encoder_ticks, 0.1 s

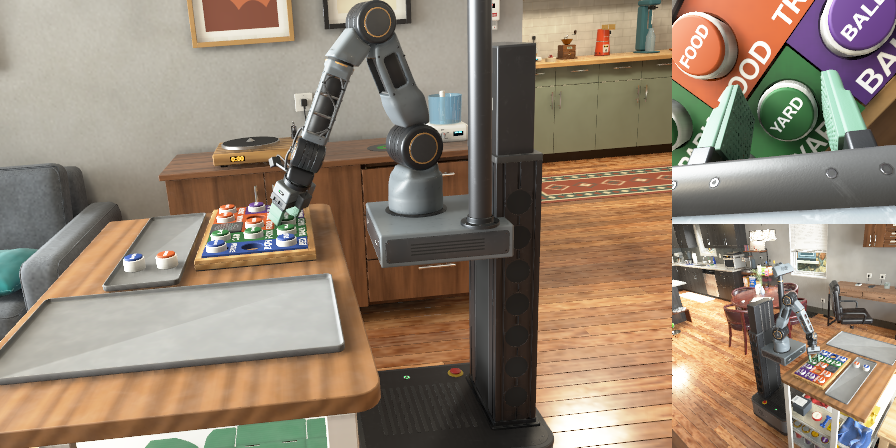R joints -14 12 143 -77 27 -51, 399 0 853, 39 -36 -85, -68 -73 0, 55. Torso joints 440. Base. Camera 337 1562 1291, -4 -96 -29, -100 6 -7
1886,2183,3677,1169,2356,1465,55,440,0,0,2048

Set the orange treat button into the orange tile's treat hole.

1886,2171,3677,1190,2359,1441,60,440,0,0,2048
